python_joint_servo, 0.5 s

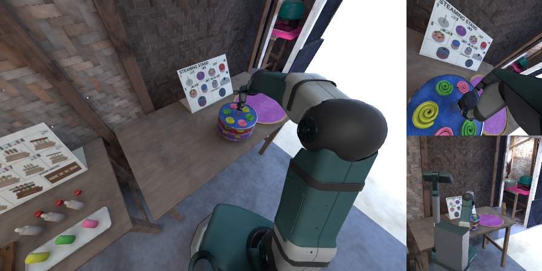R joints -23 24 90 28 0, 630 256 222, 0 0 -100, 92 39 0, 27, tips 17 17 125, 14 73 125, 6 45 70. Torso joints 565. Base. Head 24 53. Camera 8 204 709, 55 25 -80, 41 -91 0
arm.servo_j([-0.398, 0.420, 1.578, 0.497, -0.002])
arm.gripper.move(0.027)
arm.move_thumb(0.017, 0.017, 0.125)
arm.move_index(0.014, 0.073, 0.125)
arm.move_middle(0.006, 0.045, 0.070)
torso.move(0.565)
base.move(0.000, 0.000, 0.000)
head.move(0.422, 0.921)

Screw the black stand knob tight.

arm.servo_j([-0.397, 0.421, 1.577, 0.498, -0.003])
arm.gripper.move(0.011)
arm.move_thumb(-0.002, 0.029, 0.125)
arm.move_index(0.033, 0.061, 0.125)
arm.move_middle(0.006, 0.045, 0.069)
